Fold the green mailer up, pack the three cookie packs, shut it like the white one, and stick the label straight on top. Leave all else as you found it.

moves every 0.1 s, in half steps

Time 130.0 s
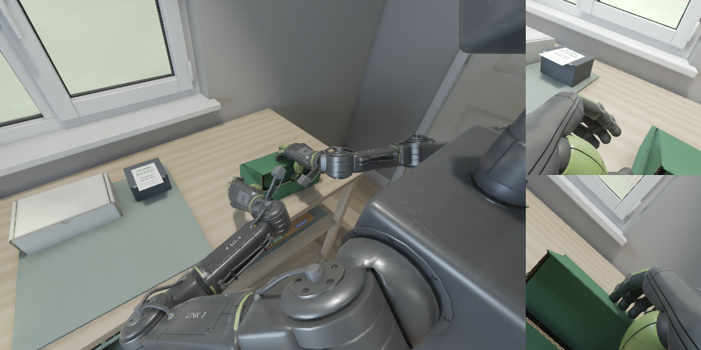C543 R521632402477589539442455568059t515511625i521586625m504585625r488581622l472582609e619609392 L491631378517556581596510473037t515479624i521427625m504427625r487427621l472425609e456614277

hold
hold
R506502495483496493500t500503500i500497500m500498500
R510500495470492488500t500501500i500499500m500499500
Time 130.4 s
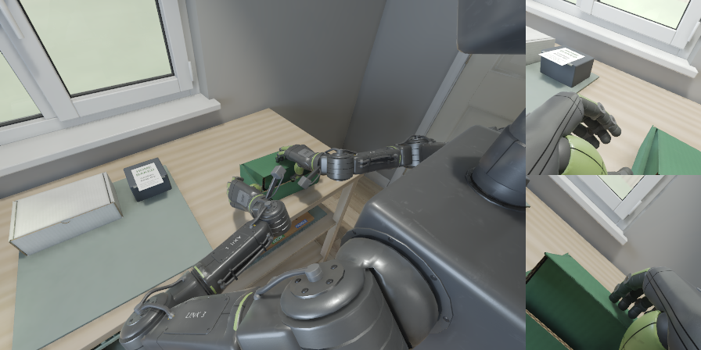C543 R522633401478591536441458569060t515511625i521587625m504586626r488581622l472582609e619609392 L491631378517556581596510473037t515479624i521427625m504427625r487427621l472425609e456614277

R513500493467490485500t500498500i500502500m500501500r500502500l500502500
R513504492470488482500t500496500i500504500m500502500r500504500l500504500
R513512492473486479500t500491500i500508500m500506500r500512500l500510499
R511520493477484480500t500491500i500508500m500505500r500512500l500510498
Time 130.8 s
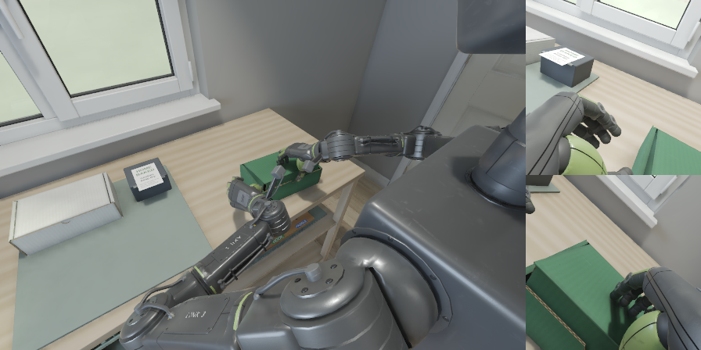C543 R524635399487598514431481570071t515507625i521592625m504592626r488586622l472588609e621603396 L491631378516556581596510473037t515479624i521427625m504427625r487427621l472425609e456614277

R506524495484488484500i500505500m500503500
R503524497490494491500i500499500
R501516496i500497500m501500500
R501510496497500497500i500497500
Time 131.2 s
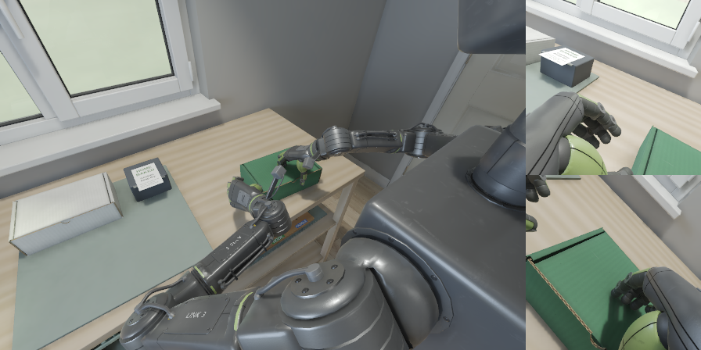C543 R525638399493600506426491567080t515501625i521595625m503596625r488594622l473592608e621602396 L491631378517556581596510473037t515479624i521427625m504427625r487427621l472425609e456614277

Rm502499501
Rm502498501
R501502498497498497500t500503500i500497500m501495501r500497500l500501500 L494498498499500502500r500502500l500503500
R505470510495488494500t500510501i500494501 L468494496496504513500t501491498i500505499m500503499
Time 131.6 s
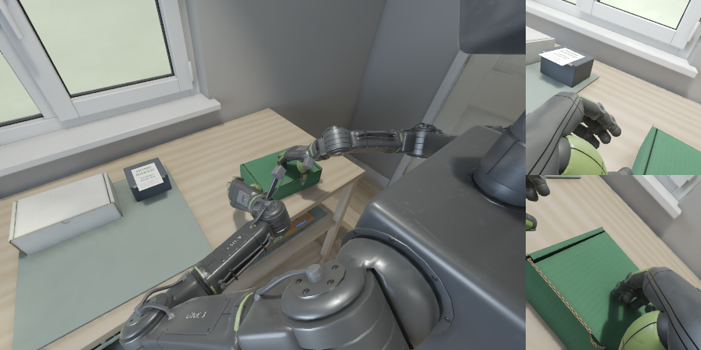C543 R526638399494600506426492567079t515501625i521593625m504596624r488594622l473592608e621602396 L490631378516557581596511473037t515479624i521427625m504427625r487428621l472425609e456614277

R511436524494476494500t501524500i500487501m501491501r500495500l500498501e520444523 L437488495492506527500t500498500i500503500m500503500
R526428538497470497500t502537495i499480499m500489499r500495500l500496501 L423486492489508534500t501487497i500507498m500504499
R544446541499466497500t503541489i499477497m500486498r500494500l500495501 L425486491489508534500t500503501i500499500m500499500
R559466546498464499500t499492499i500500499m500492500r500492500l500489500 L425486491487508534500i500499500m500500501e468450475
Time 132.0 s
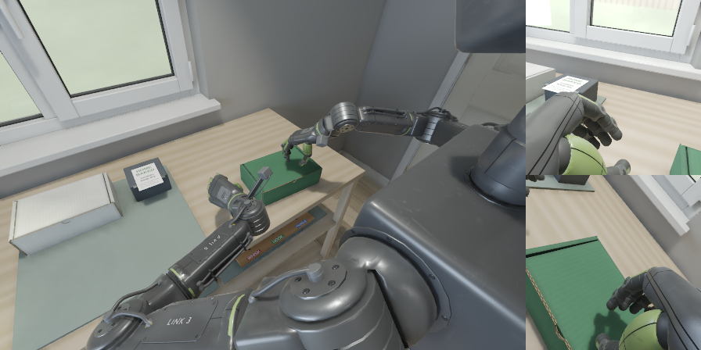C543 R531626406497600503413496550025t517537621i520572625m504582624r488587622l473588609e629590399 L475630377507565576590529467023t516470623i521433624m504431624r487429621l473427609e449605271

R567476548497464501500t498487503i501500500m500496501r500487500l500487500 L425486493487508534500i500497501m500499501e470450476
R568480549499466502500t498481505i501503501m500494501r500488500 L422486494489508534500e477456474
R565482548499466502500 L425488493489508534500e483462474
R554484542500468500500m500495500 L425488493489506534500e484464476
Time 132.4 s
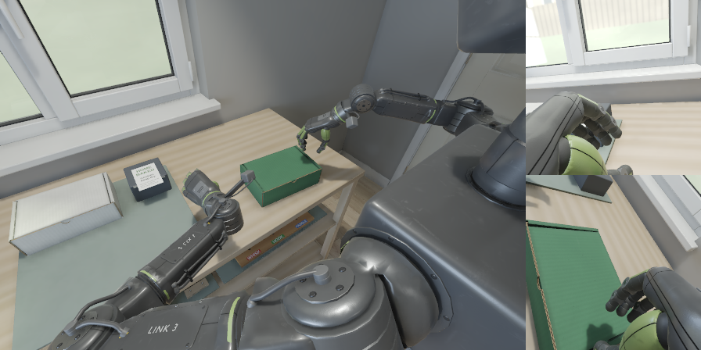C543 R543622416496600501404496529036t515523624i521573625m504576625r488575622l473576609e644581395 L460628376496571570579545459032t515476624i521430625m504430626r487429621l473428609e444595265

R543488537502468501500 L423490492489506534500
R535490536503466499500t500499500 L423490492489508534500
R530492537501466498500 L423488492489508534500
R518494529501470498500 L425488493489508534500
